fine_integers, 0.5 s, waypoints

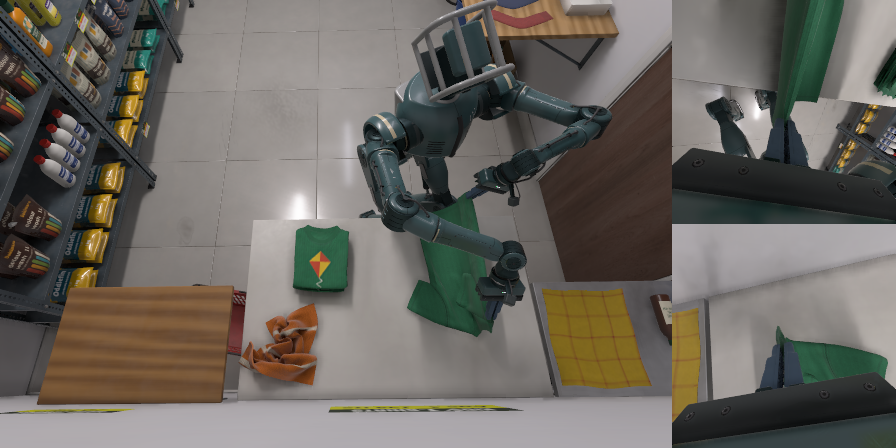R 655 -219 137, 49 -30 -82, -47 -88 5, 4. L 318 -36 136, -20 -37 -91, -42 -81 42, 3. Base. Camera 605 -670 1182, -36 17 -92, 47 88 -2
65491,-21885,13680,27490,-6661,8453,395,31758,-3590,13575,26388,-6440,-1478,327,0,0,0

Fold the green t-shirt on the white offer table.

67407,-17869,9281,27392,-6423,8207,0,33679,504,9117,26361,-6418,-1523,0,1,3,0
